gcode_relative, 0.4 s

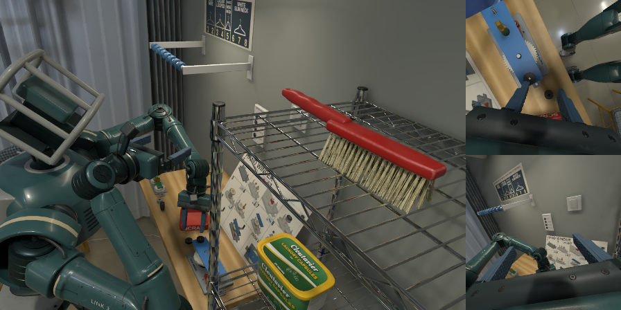R 325 -84 500, 63 77 -7, 77 -63 0, 110. L 402 78 103, -10 -25 -96, -91 42 -1, 53. Base. Camera 332 -787 850, 19 86 -47, 98 -19 5

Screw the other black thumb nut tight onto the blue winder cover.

T2 G91 G1 X-3.8 Y8.7 Z-5.9 A-3.6 B2.0 C31.6 S58.4
